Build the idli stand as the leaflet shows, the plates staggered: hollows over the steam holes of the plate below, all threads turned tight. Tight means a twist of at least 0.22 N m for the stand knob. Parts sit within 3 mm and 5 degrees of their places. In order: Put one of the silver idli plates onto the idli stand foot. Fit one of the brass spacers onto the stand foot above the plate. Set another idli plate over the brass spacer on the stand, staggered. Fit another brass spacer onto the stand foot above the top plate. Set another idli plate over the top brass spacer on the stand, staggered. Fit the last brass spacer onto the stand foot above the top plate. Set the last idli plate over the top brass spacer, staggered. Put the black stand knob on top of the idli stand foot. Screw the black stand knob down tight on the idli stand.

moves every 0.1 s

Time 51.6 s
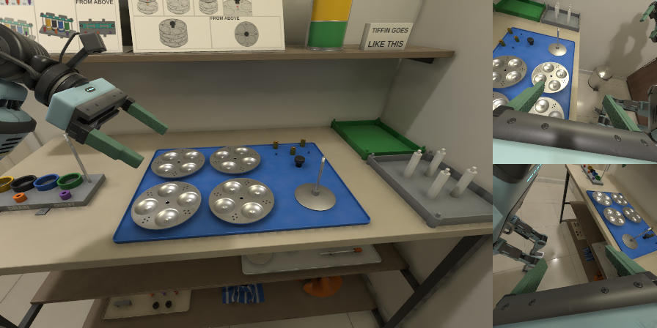C534 R571558247431563537510458590110e627577174 L461549335578563495496497400110e377567298 E520534

hold
R500497500 L500497500
R500489500e499495505 L500489499e501491500
R500481499501500500500e498490507 L500480499501500500500e501482499
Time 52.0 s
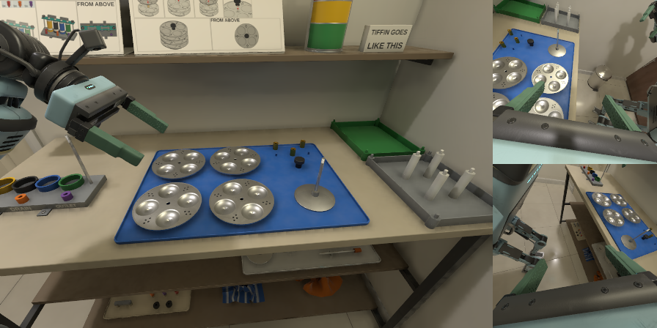C535 R571557248431562538511457590110e627578175 L461548335578563495496497400110e377569299 E520534

R500476500e499484506 L499475500e502478500
R500476500e500480506 L500476500e503480501
R500478500e499482505 L500478500e502480500
R500486500e497489504 L500486501e500482497
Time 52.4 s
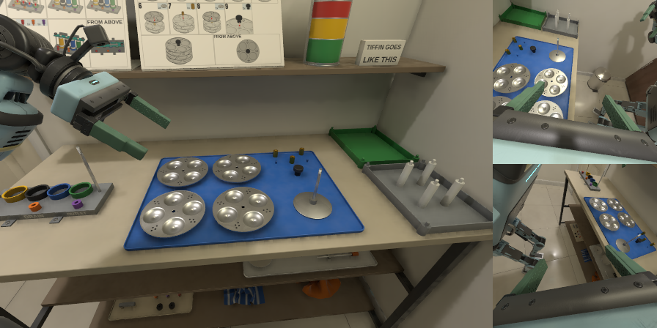C534 R572557251432562538510457590110e628580180 L462548338578563496496498400110e379569302 E520534

R500495501499500500500e496497503 L500496501499500500500e499490496
Re498500502 L500501501
hold
hold
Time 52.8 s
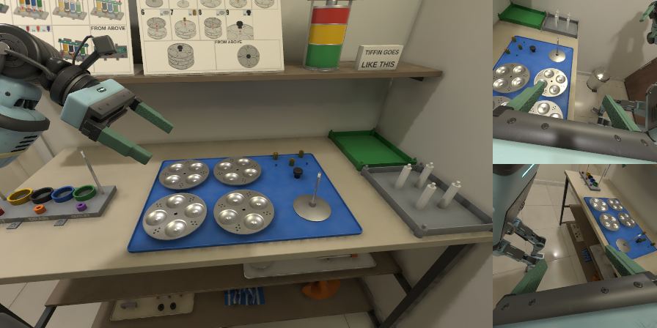C534 R572559252432563537510458590110e627582182 L462550339578563495496497400110e379569302 E520534

hold
hold
B506499505
B516498515
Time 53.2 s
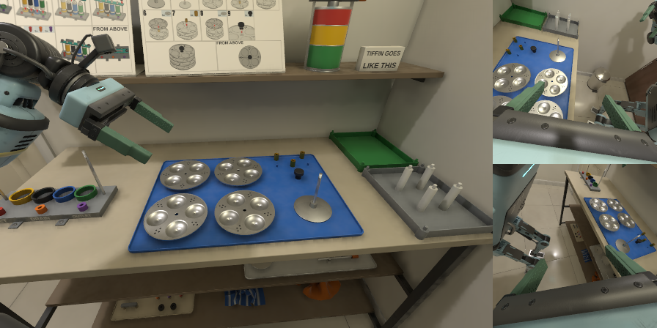C534 R572559252432563537510458590110e627582182 L462550339578563495496497400110e380569303 E520534

B528496527
B540494537
B550493545
B556493551
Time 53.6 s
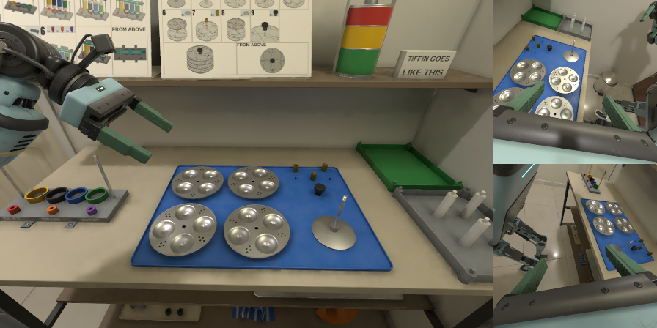C534 R572559252432563537510458590110e625582177 L462550339578563495496497400110e380569302 E520534

B560494555
B562494557
B561493557
B559493554
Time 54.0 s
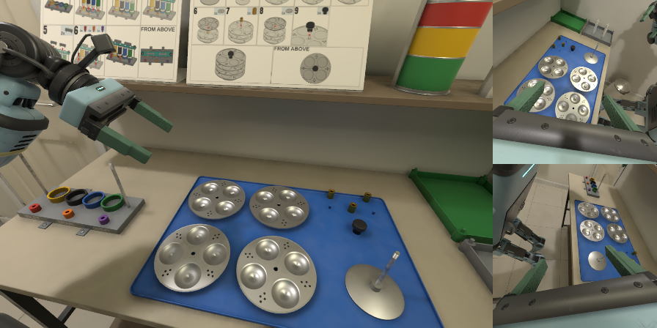C535 R572559252432563537510458590110e625581176 L462550339578563495496497400110e380569301 E520534

B553494549
B544495541
B534496532
B523497522
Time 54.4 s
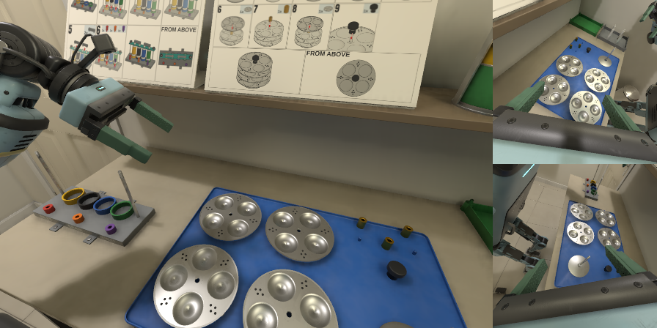C535 R572559251431563537510458590110e627581179 L462550339578563495496497400110e380569301 E520534

B511498511
hold
hold
hold
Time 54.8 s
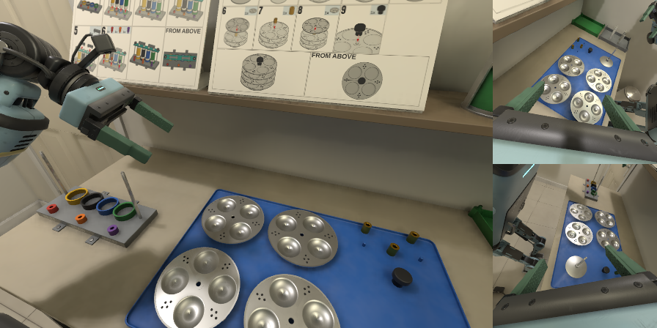C534 R572559252432563537510458590110e628582183 L462550339578563495496497400110e380569303 E520534

hold
hold
hold
hold
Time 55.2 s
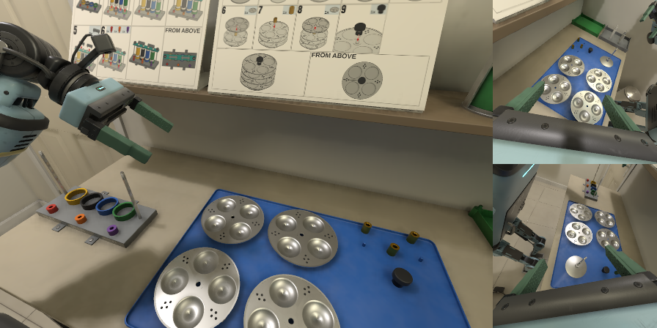C534 R572559252432563537510458590110e627582182 L462550339578563495496497400110e379569302 E520534

E496496
E479477
E453449
E433425
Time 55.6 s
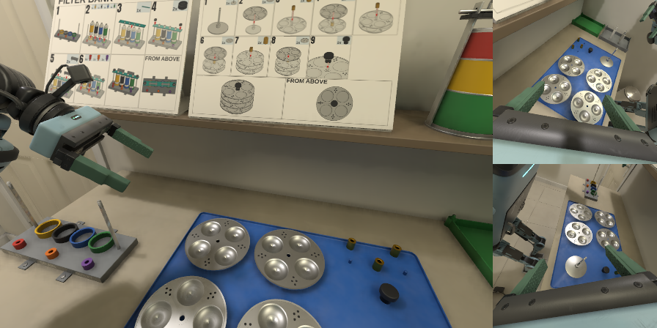C527 R569562260428563529500458591110e632584198 L450553334578563504508497400110e372571288 E513527

E430422
E447441
hold
hold
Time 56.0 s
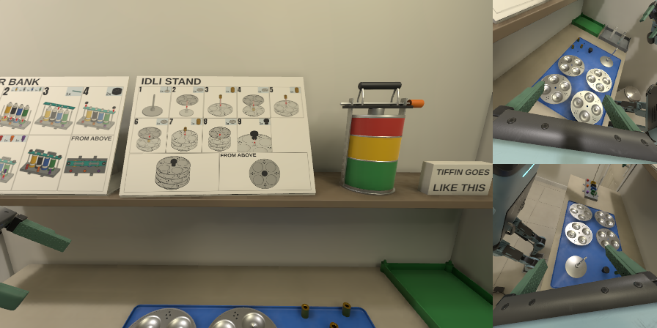C513 R561567276423563512480458588110e636589229 L428558321575563521530497405110e362577259 E500513

hold
hold
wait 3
E500512
E500538
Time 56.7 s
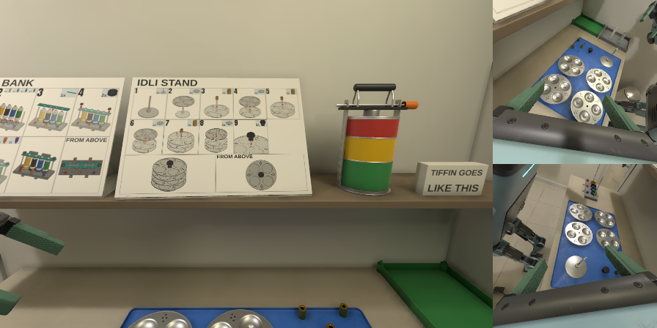C514 R560567276423563512479458588110e636589230 L427557321575563522530497405110e362576258 E500514

E500572
E500601
E500618
E500617
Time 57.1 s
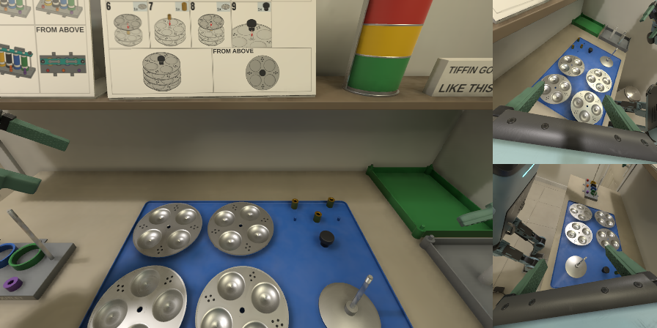C539 R561558276423563512480458588110e636580229 L427549321575563521530497405110e362567259 E500539

E500599
E500567
hold
hold
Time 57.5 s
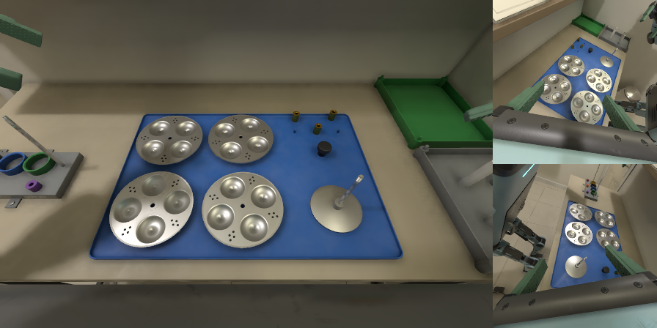C555 R561552278423563512480458588110e636574231 L427543323575563522530497405110e362562261 E500555

hold
hold
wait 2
R499491500499500504500 L504498499500500498500
R498481500497501508500 L509496497499501495500
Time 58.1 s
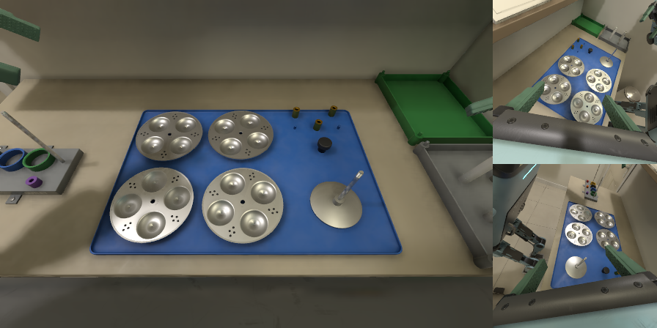C556 R560550278422561512480458589110e636574232 L428542323576562522530497405110e362562261 E500556

R497471500495501512500 L515493496499502491500
R496463500494500515500 L519490495499502489500
R496460498493499517500 L521489494499502488500
R497459496493498517500 L522487493499502487500
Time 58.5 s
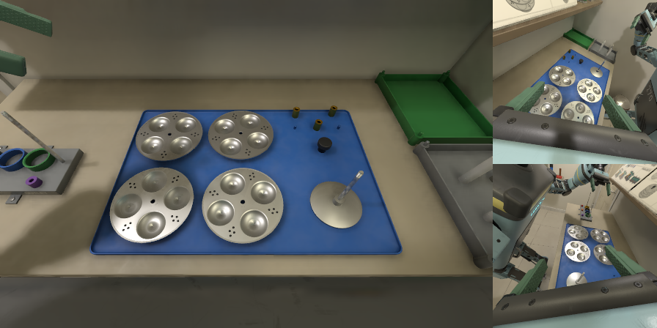C556 R559535278410544508490462592110e636571235 L436538321585550518526490404110e363565262 E500556

R498460495492497517500 L521487493498502486500
R498461494492496516500 L519487493497501486500
R499462493492494516500 L518487493496501486500
R500463493491493515500 L517485493496502487500
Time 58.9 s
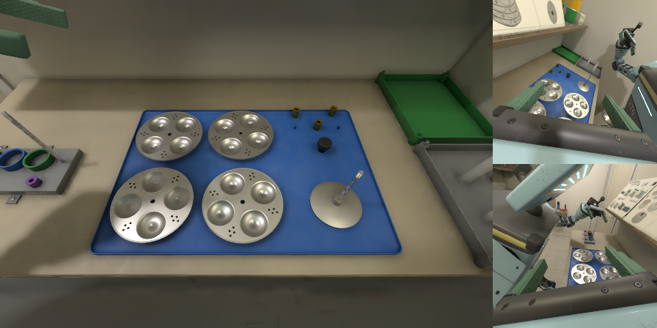C556 R558518276402521498492471595110e636569239 L444532317594532514521480404110e365570262 E500556

R500464492490492514500 L515485494496501487500
R501464492491491514500 L514485494496501487500
R502466492491491513500 L512486494496501487500
R503467493490490512500 L511486495495500487500
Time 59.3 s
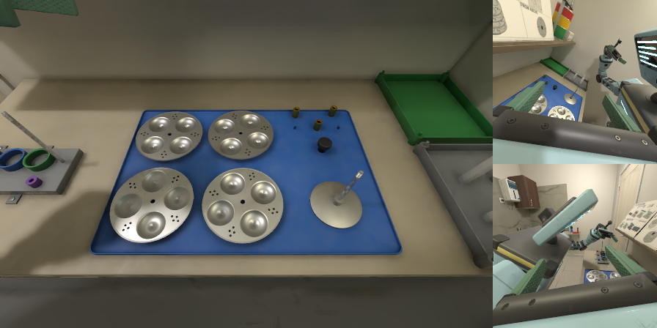C556 R558502272401498484484482597110e634568246 L450526314598514511515470406110e368574264 E500556

R504468493490490512500 L510486496494500487500
R504468494489489511500 L509485497494500488500
R504469495489489510500 L507486498494500488500
R504470496489489510500 L506486498494500488500
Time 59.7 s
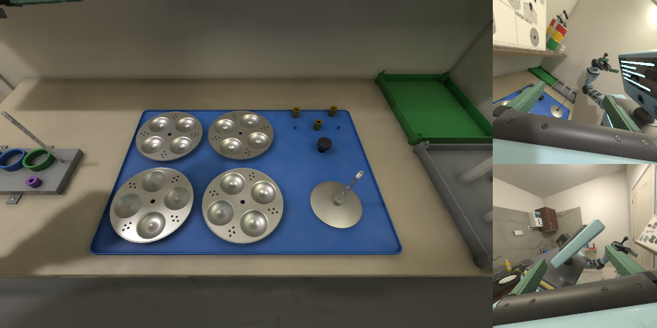C556 R560488269407478470471494595110e631567254 L454520313599497510508459409110e370578264 E500556

R505471498489488509500 L505487499493500488500
R505472499489488508500 L503487500492499488500
R504473501488488508500 L502488501492499489500
R503474502488488507500 L502489501492499489500
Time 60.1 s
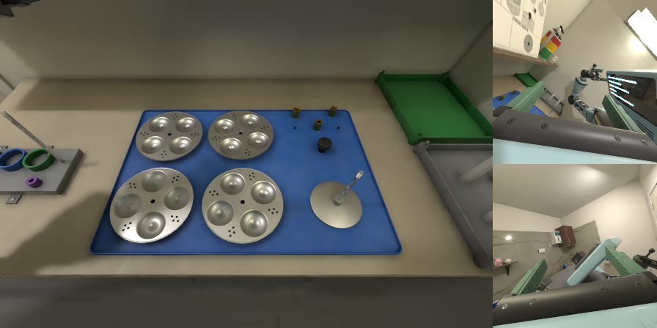C556 R562475269418460459454505588110e626565262 L456514312597481512500447415110e372581264 E500556

R503475504488488506500 L501490503492499489500
R503475506487488506500 L501490504492499489500
R502476508487488506500 L500491505491498490500
R501477509487488505500 L499492505491498490500
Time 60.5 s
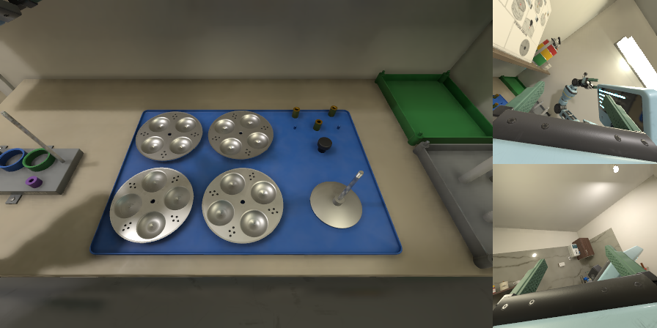C556 R563464271430445454437515576110e621564270 L456509314593468518493436423110e372583263 E500556

R499478511487488504500 L498493506491498490500
R498479513486488504500 L498495507490498491500
R496480515486488503500 L497496509490497491500
R494481516486489502500 L497497509490497491500
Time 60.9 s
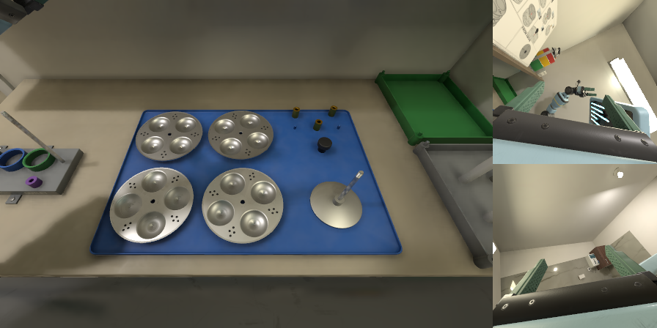C556 R562455277443432455423525559110e615562277 L455507317587459526486427433110e371583261 E500556

R492483517486489502500 L496498510490497492500
R491484518485489501500 L496500510490497493500
R489486520485489500500 L496502511489497493500
R487487522485490500500 L496503512489497493500
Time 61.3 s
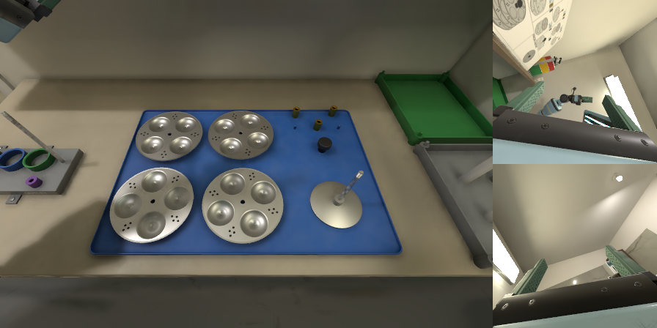C556 R558447285452421462414534538110e609560282 L454507322581455537479419446110e367580258 E500556

R484488523484490500500 L496504512489496493500
R482490523484490499500 L495505512488496493500
R479492524484490498500 L495507512488496494500
R477494525484491498500 L496509512488496495500
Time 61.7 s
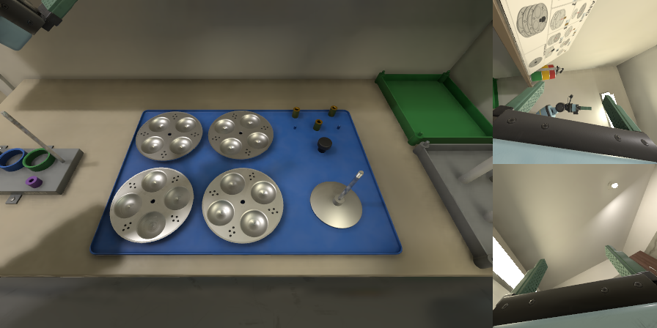C556 R551443296456414475410541515110e603558287 L452509328574455550474412460110e361571254 E500556

R475496525484492497500 L496510512488496495500
R473498524484492496500 L495512512488496495500
R472501524484492496500 L495513512488496496500
R470504524484492495500 L495515512487496497500
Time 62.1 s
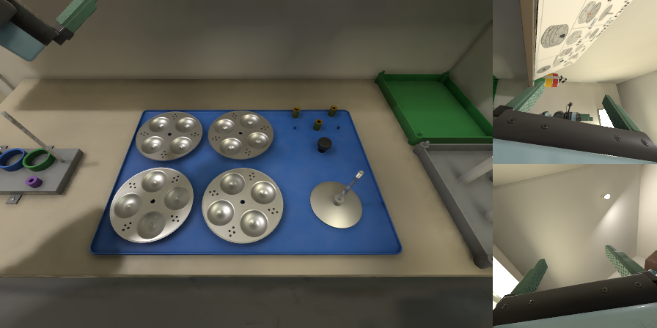C556 R539442307454411491412546493110e597557290 L451514333568460562469408475110e357559252 E500556

R468506524484493494500 L495516511487496497500
R466508523484493494500 L495517511487496497500
R465511522484494494500 L495519511487496498500
R464513521484494493500 L496520510487496498500
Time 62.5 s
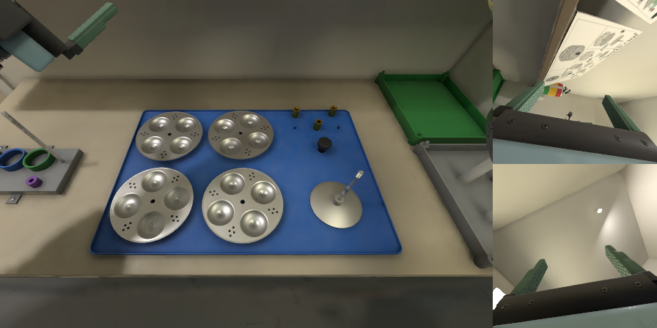C556 R525446318447415507417549472110e592555292 L449522338563472573467406492110e355552250 E500556

R463516520484494492500 L496521508487496499500
R463519519484495491500 L496522507487496499500
R462522517485495491500 L497523506487496499500
R461524516485495491500 L497524505487497500500
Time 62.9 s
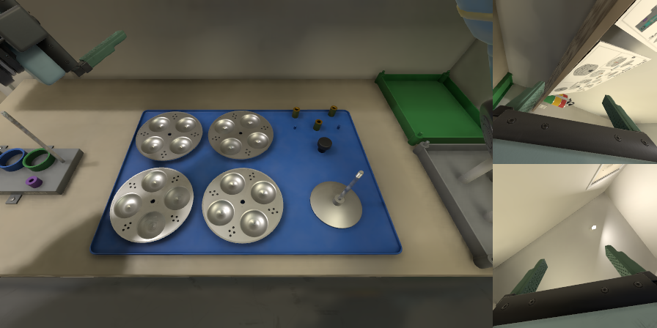C556 R508454326437426522427549453110e589552294 L447531342558486581465407509110e355549250 E500556

R462527514485496490500 L497524504487497501500
R463529512485497489500 L496525504486497501500
R463531510486497489500 L497525502486497501500
R463534509486496488500e495492502 L497525501487497501500
